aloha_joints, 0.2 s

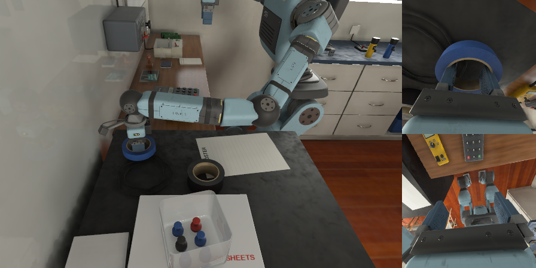R joints 106 14 -89 109 -74 89 -85, 431 35 345, 0 0 -100, 0 -100 0, 94. L joints 47 45 -38 65 56 -93 16, 684 551 40, -1 0 -100, 18 -98 0, 48. Torso joints 414. Camera 534 1217 604, -7 -79 -61, -100 5 5
[0.822, 0.785, -0.661, 1.136, 0.983, -1.629, 0.275, 0.51, 1.854, 0.239, -1.555, 1.894, -1.284, 1.562, -1.485, 1.00, 0.414]

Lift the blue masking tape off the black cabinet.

[0.829, 0.783, -0.663, 1.120, 0.978, -1.624, 0.264, 0.54, 1.854, 0.239, -1.554, 1.895, -1.284, 1.562, -1.484, 1.00, 0.414]
